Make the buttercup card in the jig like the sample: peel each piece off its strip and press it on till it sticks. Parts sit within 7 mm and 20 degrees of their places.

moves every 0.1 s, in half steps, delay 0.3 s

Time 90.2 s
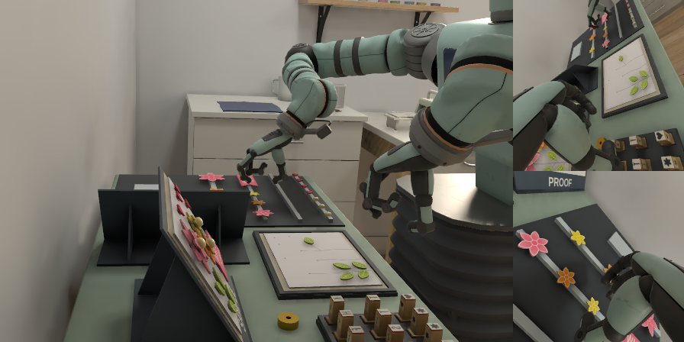C515 R508577518498600499402498480028t513511591i513567591m505536562e536520597 L542553399500600500559500419026t513487591i513435592m506464563e621484369

R486510559
R494506532501502498500
R499500510
hold
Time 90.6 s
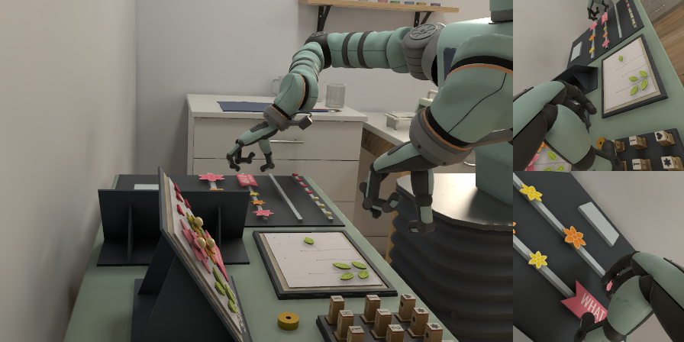C515 R503577540499600500401499485028t513511591i513567591m505536562e548513612 L542553399500600500559500419026t513487591i513435592m506464563e621484369

hold
hold
hold
hold
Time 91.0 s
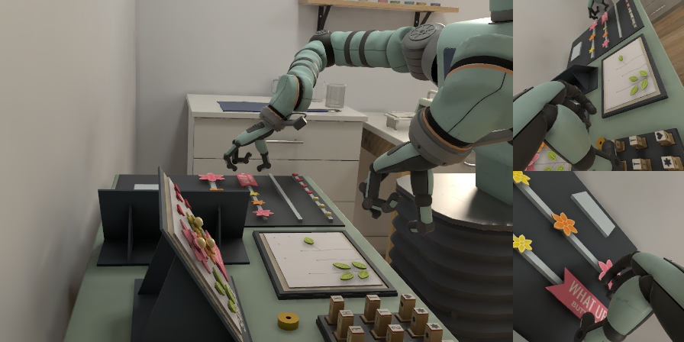C515 R501579544500600500401500486028t513511591i513567591m505536562e550512614 L542553399500600500559500419026t513487591i513435592m506464563e621484369

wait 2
R502514501
R500528503
R500526503
R502518501497500500500
hold
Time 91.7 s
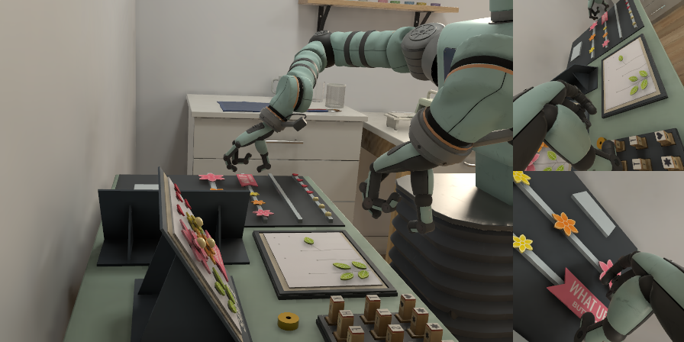C515 R502580543500600500401500486028t513511591i513567591m505536562e549513614 L542553399500600500559500419026t513487591i513435592m506464563e621484369

R503500500500500500500
hold
hold
Rt500503500i500497500
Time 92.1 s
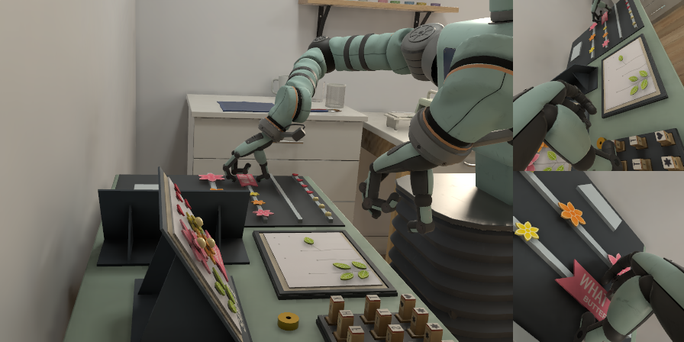C515 R501585544500600499401500486028t513511591i513567591m505536562e550516614 L542553399500600500559500419026t513487591i513435592m506464563e621484369

Rt500505500i500495500
Rt501505500
Ri501496500
Rt500499500i500499500
Rt499499499i500498499m500500499
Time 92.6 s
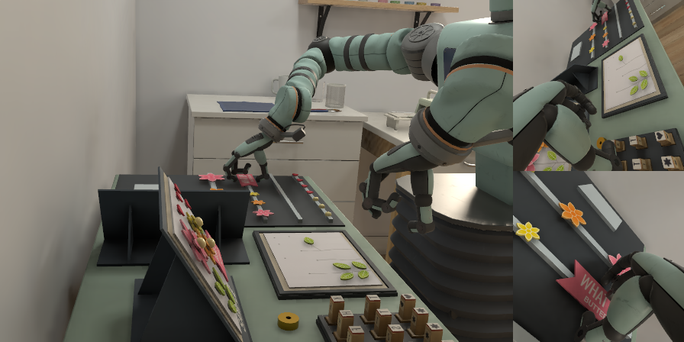C515 R501585544500600500401500486023t513515591i513564591m505536562e549516614 L542553399500600500559500419026t513487591i513435592m506464563e621484369

Rt499501499i500497499m500500497
Rt500502499
Rt501503500i501496500m500500497
Rt501503500m500500497
Rt500503500i500496500
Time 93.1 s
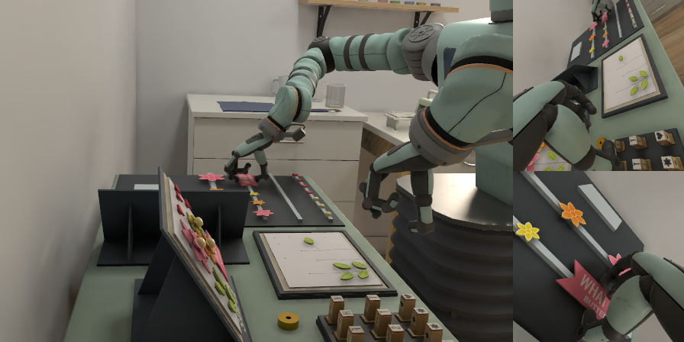C515 R501585544500600500401500486021t513515590i514561591m505536561e549516614 L542553399500600500559500419026t513487591i513435592m506464563e621484369

R502494501t500504499i500495499m500500497
R502486501i500496499
R502474501t500502500m500501498
R502468501i500497499m500501500
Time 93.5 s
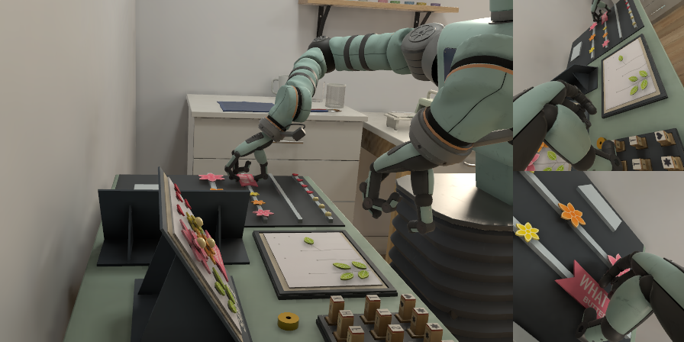C515 R501584544500600500401500486019t513517590i514560592m505536557e549516614 L542553399500600500559500419026t513487591i513435592m506464563e621484369

R503476503t500501499m500500501
Rt500500499i500498499m500500503
hold
Rm500500503
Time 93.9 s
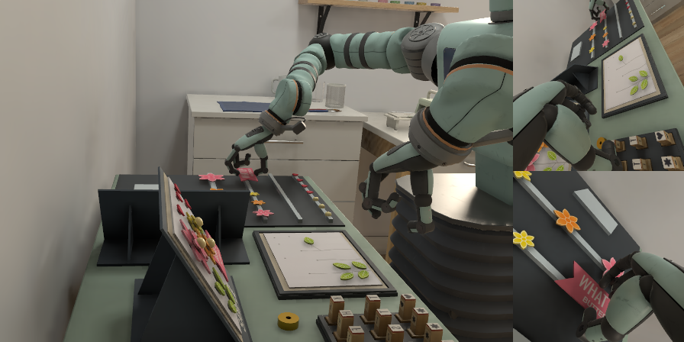C515 R501580544500600500401500486019t513517591i514560592m505537555e550513614 L542553399500600500559500419026t513487591i513435592m506464563e621484369

R503496497
R510490479t500501500
R518484460e476504479
R527488437m500500499e460514461
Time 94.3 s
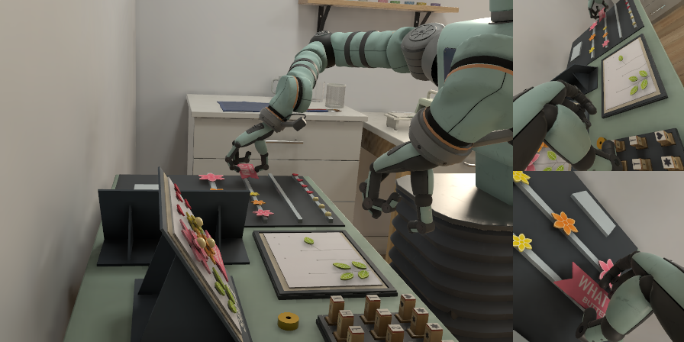C515 R501579544500600500401500486019t513516590i514560591m505537558e550513614 L542553399500600500559500419026t513487591i513435592m506464563e621484369

R537494416e447528442
R539496407e443532428
R539496407
R541496409i500499500m500500501
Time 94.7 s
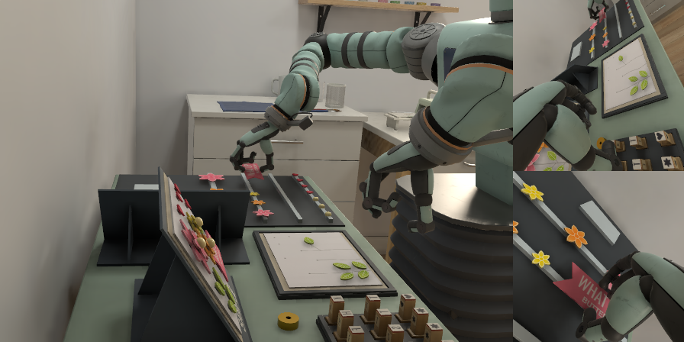C515 R506577533500600500401500486019t513517591i514560591m505537559e542516606 L542553399500600500559500419026t513487591i513435592m506464563e621484369

R541498409
R541498409m500500502
R539496410t500500499
R539496410
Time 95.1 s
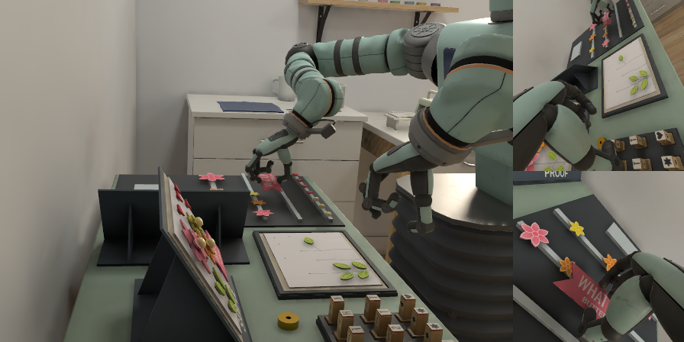C515 R515577512500600500401500486019t513517591i514560592m505537559e531523587 L542553398500600500559500419026t513487591i513435592m506464563e621484369

R541498409
R541498409
R539496410t500502500i501497499
R539496410m500500498
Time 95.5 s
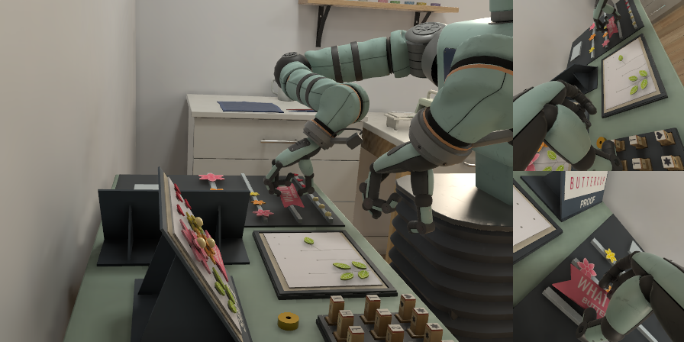C515 R522577494500600500401500486019t513516590i514560592m505537560e526526570 L542553398500600500559500419026t513487591i513435592m506464563e621484369

R538498412i501496499
R533508423i500497499m500500498
R528518440
R518526466t500501499i500498499
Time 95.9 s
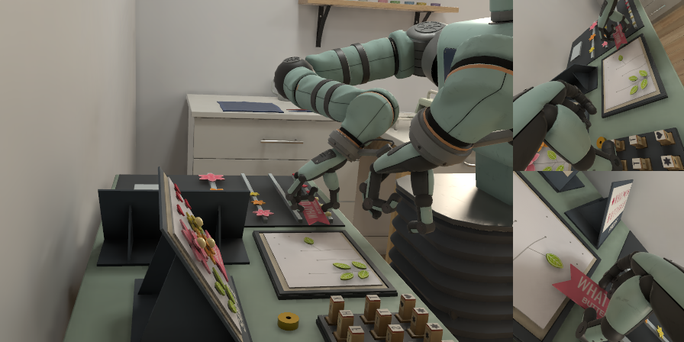C515 R531577474500600500401500486019t513517591i514560592m505537560e526527546 L542553398500600500559500419026t513487591i513435592m506464563e621484369

R509528489m500500501
R502522501
R500514503t499500500
Rm500500501
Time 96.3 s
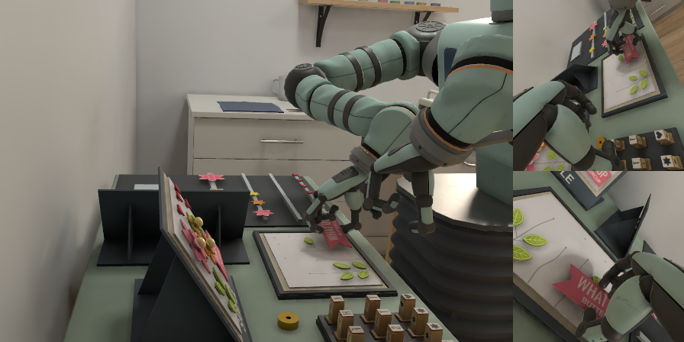C515 R536582460500600500401500486019t514517591i514560592m505537558e530529532 L542553398500600500559500419026t513487591i513435592m506464563e621484369

hold
Rt500502500i501496499
Rt500503500i501495499m500500498
Ri500496499
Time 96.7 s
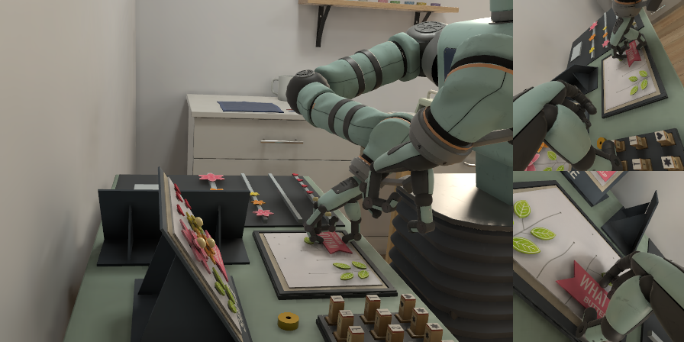C515 R537585460500600500401500486019t513517590i514560591m505537560e531532532 L542553398500600500559500419026t513487591i513435592m506464563e621484369

Rt500501500i500499500m500500499
Rt500499500i500501500m500500501
Rt500498500
Rt500497500i500502500
Rt499496500i499503500m500500501
Rt499496500i499505500
hold
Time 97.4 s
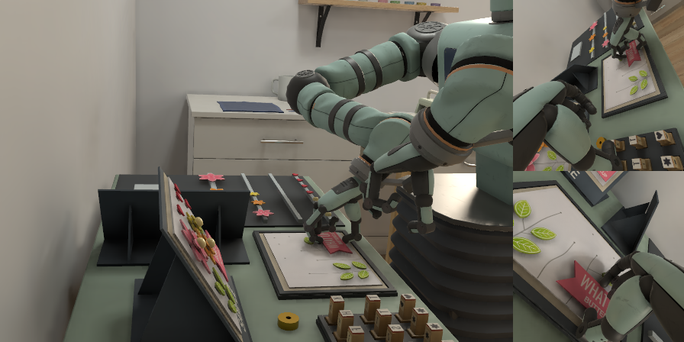C515 R537585460500600500401500486020t513516590i514561591m505537559e531532532 L542553398500600500559500419026t513487591i513435592m506464563e621484369

Ri499505501
R500500503
R500498503t501499500
R500492503
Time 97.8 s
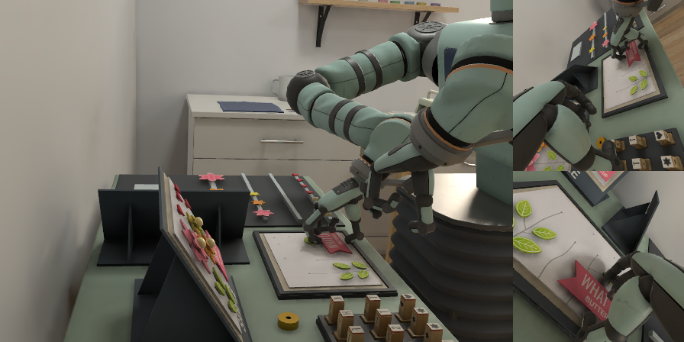C515 R537585460500600500401500486026t512512590i513564591m505537560e531532532 L542553398500600500559500419026t513487591i513435592m506464563e621484369

R496484502t501500500
R477484499499500507500
R460488498498500514500m500500501
R472492500498500512500i500499500m500500502
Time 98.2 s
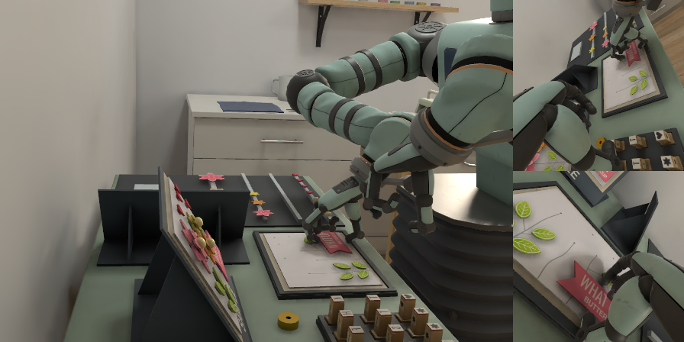C515 R537584460500600500401500486028t513512590i513567591m505537560e531532532 L542553398500600500559500419026t513487591i513435592m506464563e621484369

hold
hold
Rm500500501
hold
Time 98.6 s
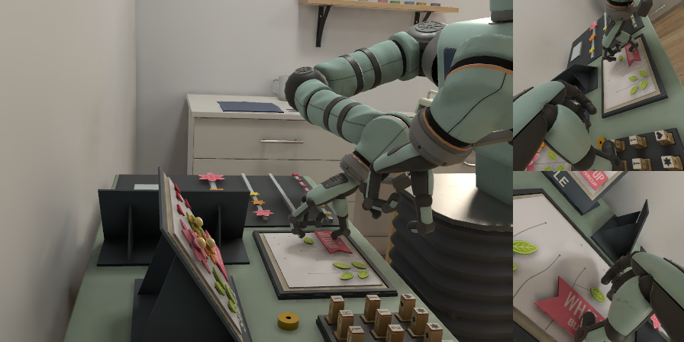C515 R530583459493600499401493486028t513512590i513567592m505537561e530530532 L542553398500600500559500419026t513487591i513435592m506464563e621484369

hold
hold
R502496504
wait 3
R502502501
R502506501
R502508501
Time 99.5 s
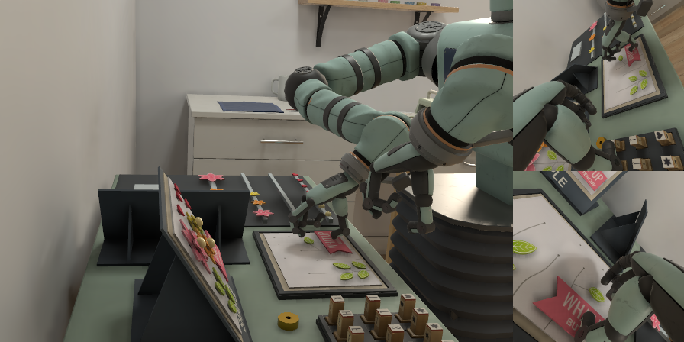C515 R530583459493600499401493486027t513512590i513567592m505537562e530530533 L542553398500600500559500419026t513487591i513435592m506464563e621484369

R503506503
Rt501500501
R500504503
hold
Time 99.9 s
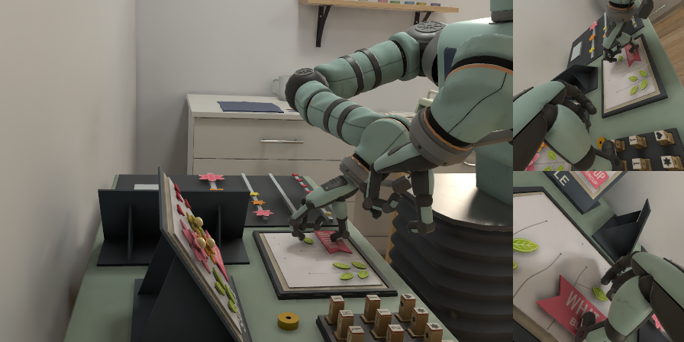C515 R530584459493600499401493486027t513512590i513567592m505537562e531531533 L542553398500600500559500419026t513487591i513435592m506464563e621484369

hold
R500490503t500493503i500505503
R498474509500498500500t501489506i500507505
R487462528500490500500t500491505
R476462550500480500500t499497503i500503502
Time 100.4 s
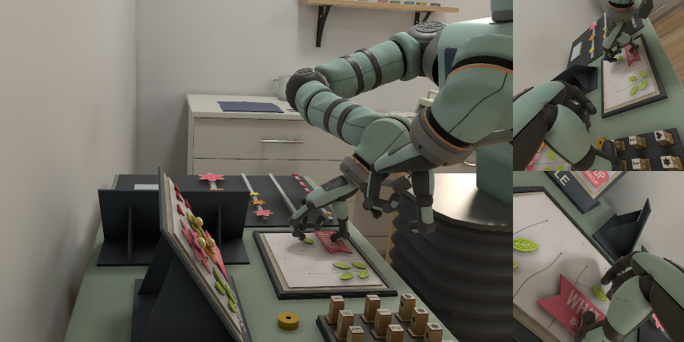C515 R530584459494600499401494486027t513512591i513567592m505537562e531531533 L542553398500600500559500419026t513487591i513435592m506464563e621484369

R462476576500472500500
R452490593501470498500t499501500
R447496599503468497500e497480634
R447496599501468498500e508474633
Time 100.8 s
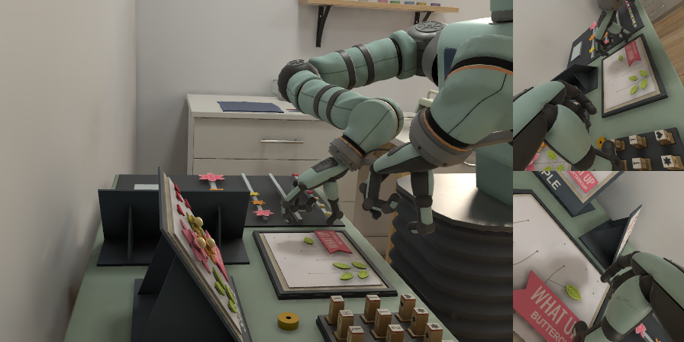C515 R526577467494600498403494475040t513503596i513574597m505537562e527527541 L542553398500600500559500419026t513487591i513435592m506464563e621484369

R449496598501468498500
R449498598501466498500
R449498598501466498500
R449498598503468497500
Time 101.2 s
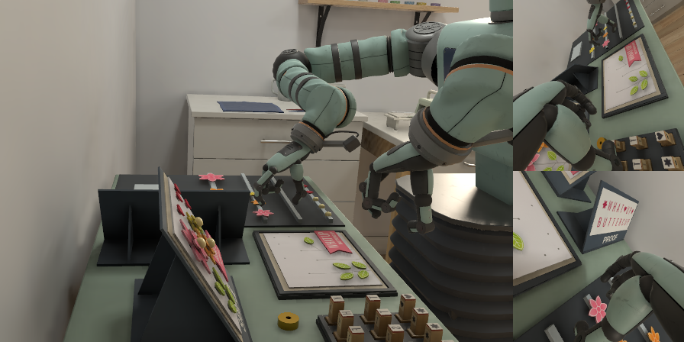C515 R514577488496600498412495453039t512504596i513574597m505537562e526523570 L542553399500600500559500419026t513487591i513435592m506464563e621484369

R449498598503468497500
R449498598501466498500
R449498598501466498500
R446496598501466498500
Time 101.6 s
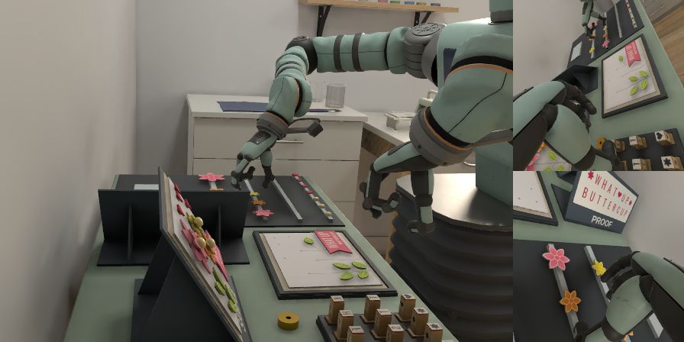C515 R501577512498600499428498430039t512504596i513574597m505537562e536514599 L542553399500600500559500419026t513487591i513435592m506464563e621484369

R446496598501468498500
R448498595501468498500
R461504577501470498500
R474510552500476500500
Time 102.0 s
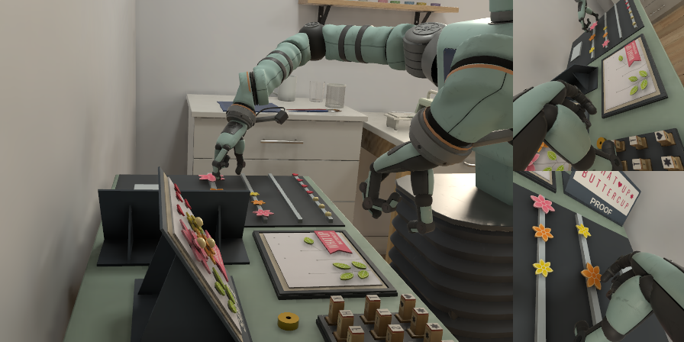C515 R490577531500600499445499416039t512504596i513574597m505537562e541508606 L542553399500600500559500419026t513487591i513435592m506464563e621484369

R489508525
R499502507502496501500
hold
R503496500500500500500
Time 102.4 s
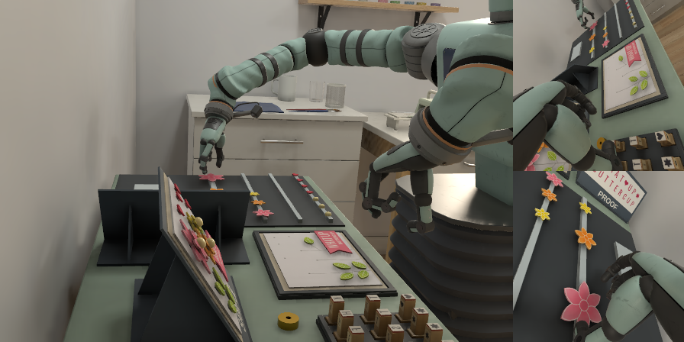C515 R482579545501600499462500408039t512504596i513574597m505537562e544511609 L542553399500600500559500419026t513487591i513435592m506464563e621484369

hold
hold
R500514500
R500528500502500501500
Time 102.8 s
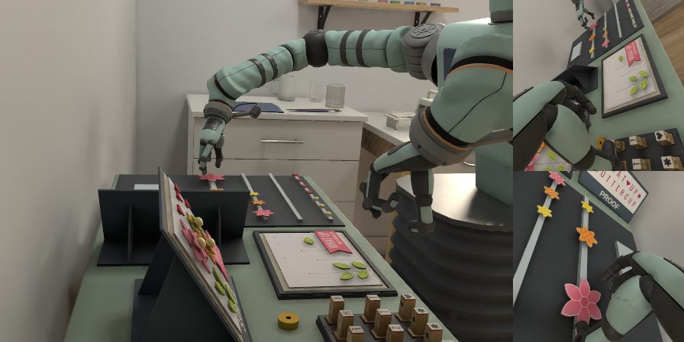C515 R482579546500600500463500407039t512504596i513574597m505537562e544512609 L542553399500600500559500419026t513487591i513435592m506464563e621484369

R503526500
R504516501
R502506501
hold
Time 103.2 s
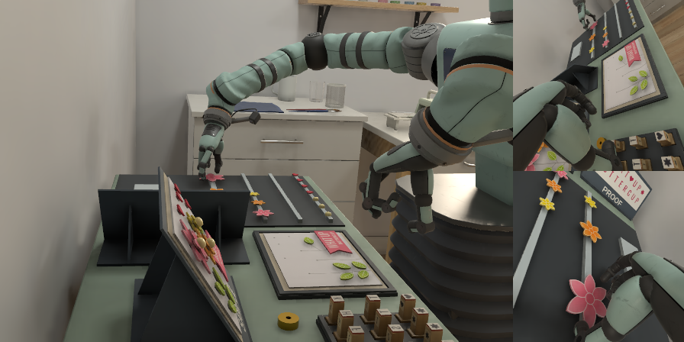C515 R481583546500600500463500407039t512504596i513574597m505537562e544514608 L542553399500600500559500419026t513487591i513435592m506464563e621484369

hold
Rt500503497i500497497
Rt500508495i500492495
Rt501512495i501489496
Rt500502500i500499500
Rt500501500i500499499m500500498
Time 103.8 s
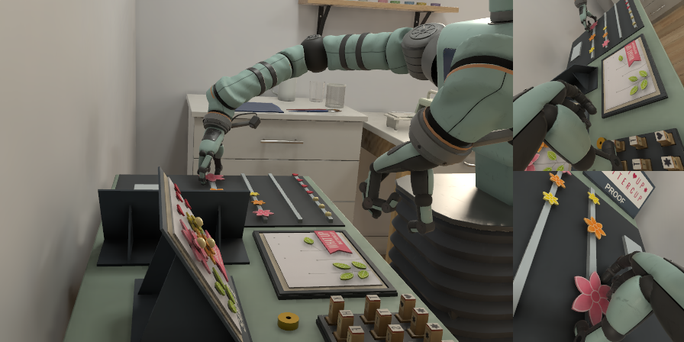C515 R481585546500600500463500407038t512505596i513573596m505537562e543515608 L542553399500600500559500419026t513487591i513435592m506464563e621484369

Rm500500497
hold
Rt500503498i500497499m500500497
Rt500505498i500495499
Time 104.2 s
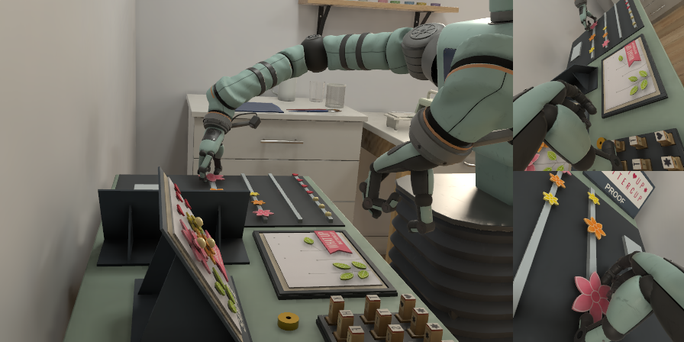C515 R481585546500600500463500407027t513511592i513566592m505537560e543515608 L542553399500600500559500419026t513487591i513435592m506464563e621484369

Rm500500497
Rt500504499
R502492501t500504499m500500497
R502486501t499503500i500497500
R502474501t500501500i500498500m500500499e500482500
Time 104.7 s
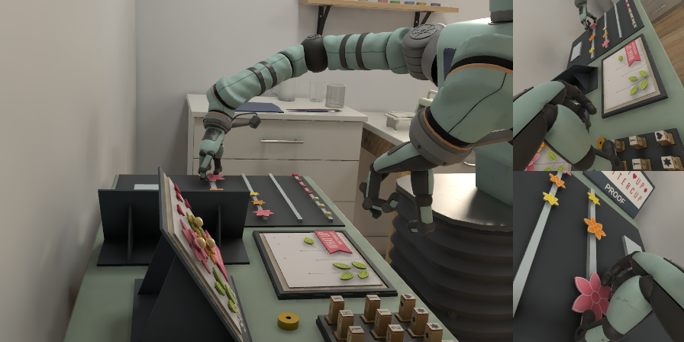C515 R482584546500600500463500407023t514514590i513563591m505537557e543515608 L542553399500600500559500419026t513487591i513435592m506464563e621484369

R502466501m500500501
R503476500
Rt500502499i500497499m500500502
R502496501
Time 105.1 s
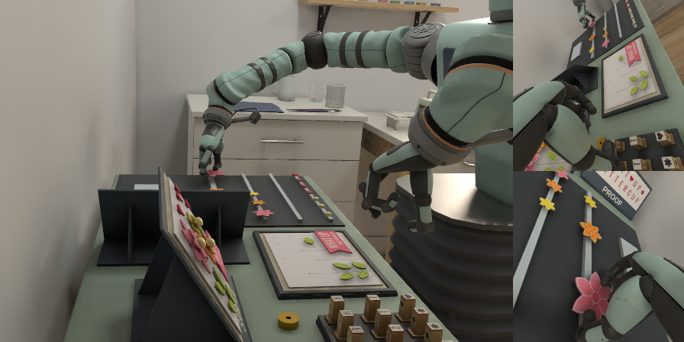C515 R481581546500600500463500407023t513515591i513563592m505537555e544513608 L542553399500600500559500419026t513487591i513435592m506464563e621484369

hold
R504496498
R520490488
R538484474
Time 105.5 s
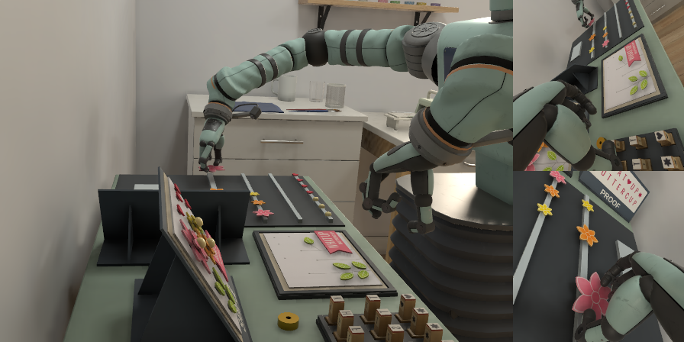C515 R481579546500600500463500407022t514515590i513563591m505537557e544511609 L542553399500600500559500419026t513487591i513435592m506464563e621483369

R551486452
R561492431
R560496420t500502500
R554498415t500503500i501496499
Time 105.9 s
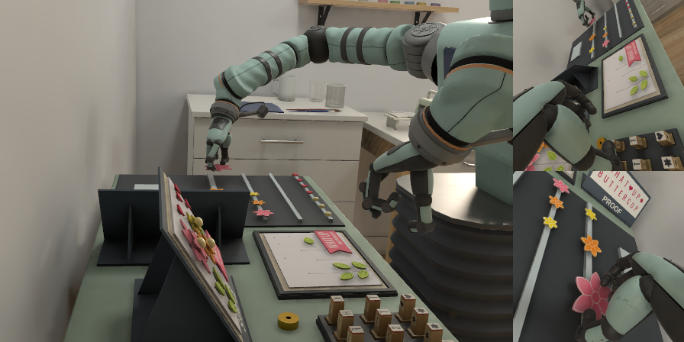C515 R487578542500600501462500407022t514515590i513563591m505537557e545509610 L542553399500600500559500419026t513487591i513435592m506464563e621483369

R549498411m500500499
R545496407t500504500i501495499m500500498e460502451
R539496407
R536496408t500505499
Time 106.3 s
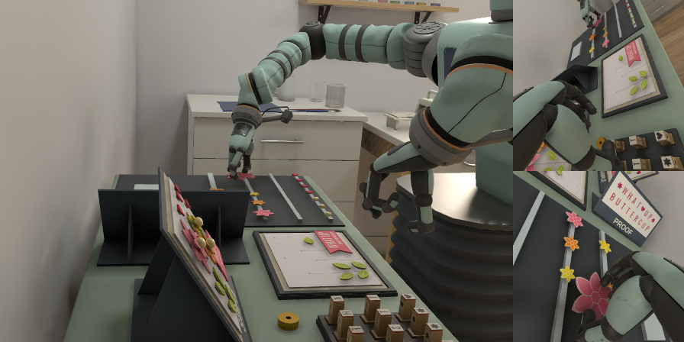C515 R499577524500600501463501407022t513515591i514563591m505537557e541507606 L542553399500600500559500419026t513487591i513435592m506464563e621483369

R533498405t500504499
R532498404t500503499i500497499
R529496404m500500501
R526496404
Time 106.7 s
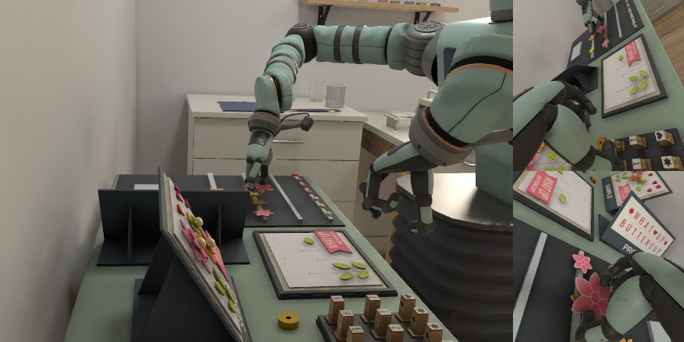C515 R507577503500600501463501407022t513515591i514562591m505537555e533509594 L542553398500600500559500419026t513487591i513435592m506464563e621484369

R526496404m500500502
R526496404
R523496404t500504499
R522498403i501496499m500500499
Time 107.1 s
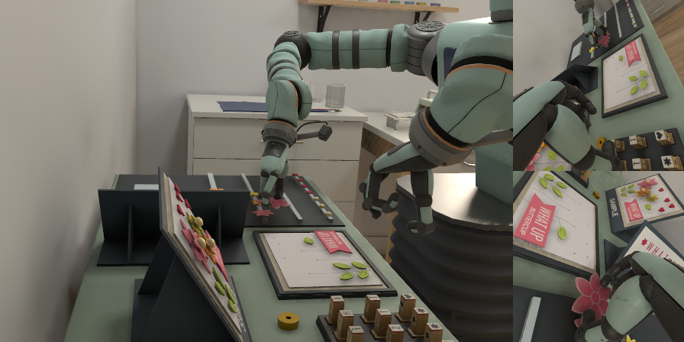C515 R513577481500600501463501407022t513515591i514562591m505537556e526513577 L542553398500600500559500419026t513487591i513435592m506464563e621483369

R520496405e501506403
R520496405t501505499m500500498e506504403
R519496403e515506402
R516500406
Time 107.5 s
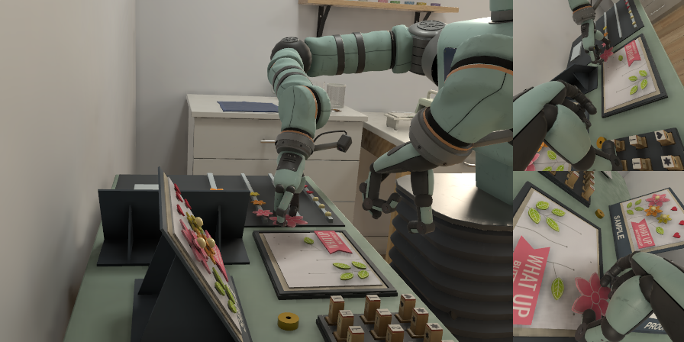C515 R518577459500600501463501407022t513515591i514562591m505537556e523516556 L542553398500600500559500419026t513487591i513435592m506464563e621483369

R513508417
R512518434
R507524464
R502528488
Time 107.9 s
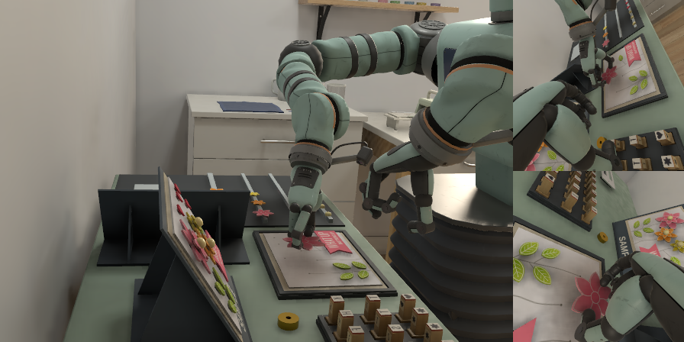C515 R523578436500600501463501407022t514515591i514562591m505537555e528518530 L542553398500600500559500419026t513487591i513435592m506464563e621484369

R500524500t500504499
R500514503t500503499i500497499
R500506503m500500501
hold
